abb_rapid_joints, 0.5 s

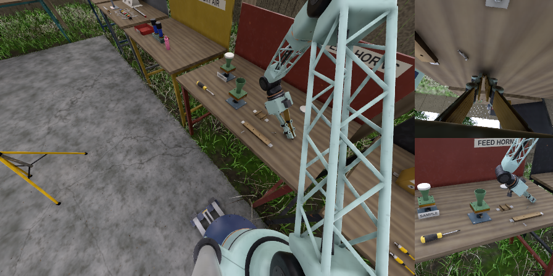R joints -17 56 97 -36 70 -20, 692 9 27, -34 -69 -64, 89 -45 0, 8. Torso joints 143. Camera 43 242 710, 49 25 -84, 45 -89 0
MoveAbsJ [-17.2,56.2,97.4,-36.1,70.1,-20.0], vmax, fine, tool0;
g_MoveTo 7.8;
Set_torso [143.3];

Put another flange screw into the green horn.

MoveAbsJ [-16.5,54.2,96.1,-31.7,69.1,-26.6], vmax, fine, tool0;
g_MoveTo 0.5;
